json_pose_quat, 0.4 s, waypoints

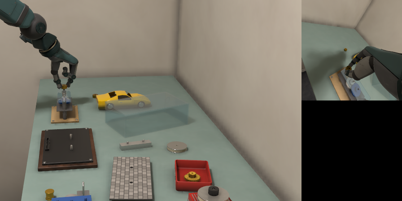R 498 -323 87, 11 10 -99, 64 -77 0, 6, tips 16 32 124, 16 62 125, 7 45 62. Base. Camera -869 -650 512, 95 3 -32, 4 -100 3
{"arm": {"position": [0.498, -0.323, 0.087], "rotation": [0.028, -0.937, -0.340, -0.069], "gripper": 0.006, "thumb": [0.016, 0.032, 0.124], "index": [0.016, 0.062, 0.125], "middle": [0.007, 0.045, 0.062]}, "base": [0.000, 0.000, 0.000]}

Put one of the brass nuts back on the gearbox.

{"arm": {"position": [0.498, -0.323, 0.085], "rotation": [0.028, -0.937, -0.342, -0.068], "gripper": 0.000, "thumb": [0.016, 0.039, 0.122], "index": [0.017, 0.055, 0.123]}}
